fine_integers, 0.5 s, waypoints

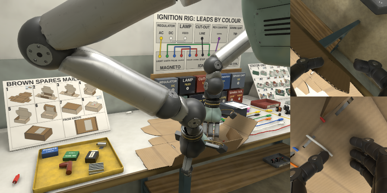R 427 -72 20, -1 0 -100, -77 64 1, 35, tips 0 -26 144, 23 27 146, 0 27 146, -23 27 146. L 283 116 37, 32 -34 -88, -46 76 -46, 46, tips 0 33 129, 23 -102 130, 0 -31 131, -23 -101 131. Base. Camera -200 496 416, 89 -38 -25, -39 -92 -1
42702,-7178,1983,13283,-28393,-85,3507,0,-2574,14368,2303,2720,14604,0,2703,14593,-2303,2685,14584,28308,11637,3726,-8035,27391,-6284,4553,0,3262,12916,2303,-10228,12954,0,-3060,13058,-2303,-10070,13092,0,0,0

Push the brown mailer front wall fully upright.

42722,-7351,1040,13210,-28479,10,4227,0,-2977,14458,2303,2818,14651,0,2978,14699,-2303,2897,14682,28380,11614,3745,-7975,27433,-6312,4585,0,3276,12938,2303,-10198,12974,0,-3057,13039,-2303,-10365,12798,-5,-4,-4
